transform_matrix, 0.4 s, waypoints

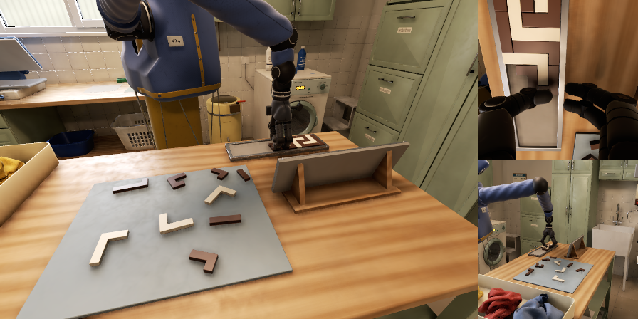R 690 75 45, 1 0 -100, 90 -45 1, 19, tips 0 -21 159, 15 20 160, -15 20 160. Camera 1202 -486 430, -69 51 -52, 60 80 -1
matrix: 0.446 0.895 0.008 0.690 0.895 -0.446 -0.003 0.075 0.001 0.008 -1.000 0.045; gripper: 0.019; thumb: 0.000 -0.021 0.159; index: 0.015 0.020 0.160; middle: -0.015 0.020 0.160

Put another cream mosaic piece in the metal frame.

matrix: 0.746 0.666 0.000 0.706 0.666 -0.746 -0.005 -0.081 -0.003 0.004 -1.000 0.066; index: 0.015 0.019 0.160; middle: -0.015 0.019 0.160
